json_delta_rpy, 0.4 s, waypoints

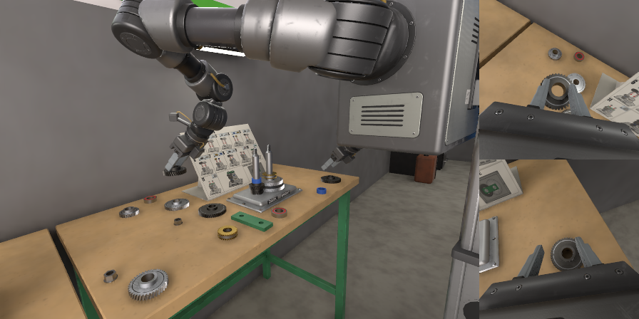R 458 -306 74, 70 0 -71, 0 -100 1, 62. L 574 364 189, 62 34 -71, 48 -88 0, 37. Base. Camera -150 630 358, 79 -57 -22, -60 -80 -6

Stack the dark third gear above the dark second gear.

{"right": {"position": {"x": -3.3, "y": -12.4, "z": -2.0}, "rotation": {"roll": 0.3, "pitch": -0.6, "yaw": -0.3}}, "left": {"position": {"x": -19.4, "y": -155.9, "z": 41.5}, "rotation": {"roll": -0.1, "pitch": 0.0, "yaw": -27.9}, "grip": 0.24}, "base": {"forward": 0.1, "left": 0.1, "turn_left": 0.0}}
